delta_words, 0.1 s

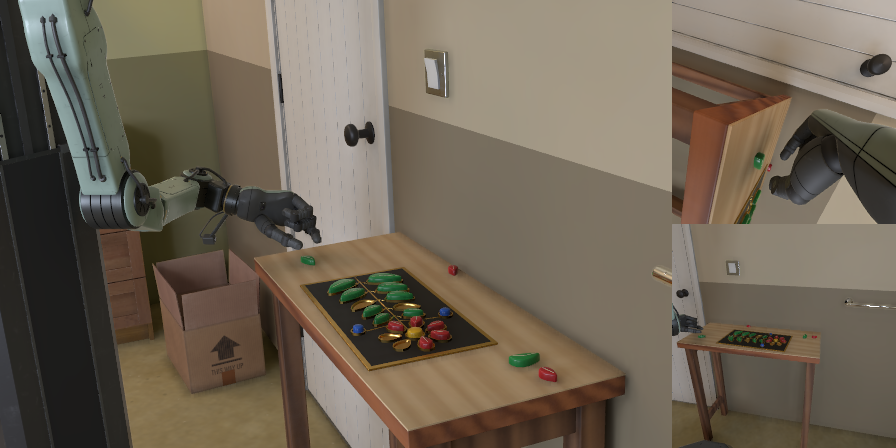R -98 528 1652, 62 37 -69, 74 1 67, 17, tips 19 31 149, 20 81 150, 8 53 89, -13 49 79. Base. Camera 575, -2 29 96, 100 7 0

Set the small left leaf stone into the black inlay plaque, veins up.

R right 1 up 1 near 1 tipaway 11 tipleft 9 close 1t500500500i500500500m500500500r500500500 B500500500
